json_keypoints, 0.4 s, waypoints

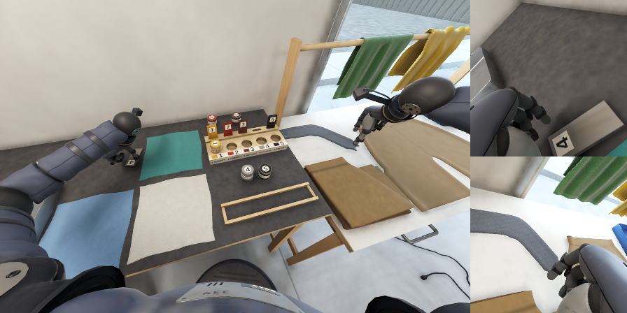R 560 -369 1033, 0 1 -100, 94 -35 0, 38, tips 15 10 124, 15 83 126, 6 44 74, -10 40 66, -22 39 60. L 490 478 894, 1 1 -100, 12 -99 -1, 36, tips 15 -12 125, 15 -82 126, 6 -44 74, -10 -40 66, -21 -39 60. Base. Head 5 50. Camera 127 7 1392, 64 6 -77, 9 -100 0
{"right": {"points": [559.7, -370.4, 1153.0, 532.7, -359.3, 1033.0, 587.4, -379.5, 1033.0], "thumb": [15.4, 10.2, 124.4], "index": [14.8, 83.4, 125.6], "middle": [6.4, 43.6, 74.2], "ring": [-10.0, 39.9, 66.1], "little": [-21.6, 39.0, 59.5]}, "left": {"points": [489.0, 476.8, 1013.7, 493.4, 450.6, 893.4, 487.0, 506.2, 894.1], "thumb": [15.1, -11.8, 124.6], "index": [15.1, -81.6, 125.9], "middle": [6.5, -43.8, 74.3], "ring": [-9.7, -40.5, 65.8], "little": [-21.2, -39.1, 59.8]}, "base": [0.0, 0.0, 0.000], "head": [0.086, 0.871]}

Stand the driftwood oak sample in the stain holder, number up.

{"right": {"points": [559.7, -370.7, 1152.9, 532.7, -359.6, 1032.9, 587.3, -379.7, 1032.9], "thumb": [15.4, 10.4, 124.4], "middle": [6.4, 43.6, 74.3], "ring": [-10.0, 39.8, 66.2], "little": [-21.6, 39.1, 59.6]}, "left": {"points": [489.5, 476.1, 993.1, 492.8, 451.0, 872.5, 485.9, 506.2, 873.7], "thumb": [15.2, -11.9, 124.6], "index": [15.1, -81.8, 125.9], "middle": [6.5, -43.8, 74.4], "ring": [-9.7, -40.5, 65.9], "little": [-20.6, -39.2, 60.1]}, "head": [0.088, 0.872]}
